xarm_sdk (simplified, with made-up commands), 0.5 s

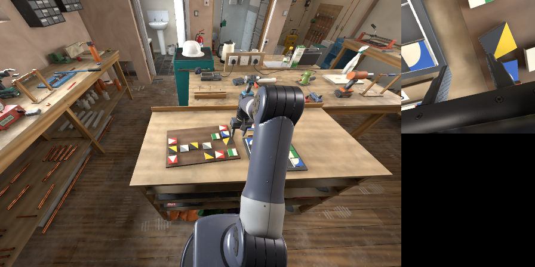R 588 -75 67, 1 0 -100, -8 100 0, 55. Base. Camera 22 153 674, 69 -1 -72, -1 -100 0
arm.set_servo_cartesian([588.4, -74.9, 66.6, 179.9, 0.5, -175.3])
arm.set_gripper_position(425)
base.move(0.0, 0.0, 0.0)

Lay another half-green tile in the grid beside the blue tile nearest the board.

arm.set_servo_cartesian([611.3, 28.6, 70.0, 179.7, 0.3, -172.0])
arm.set_gripper_position(402)
base.move(-0.2, -0.2, 0.0)
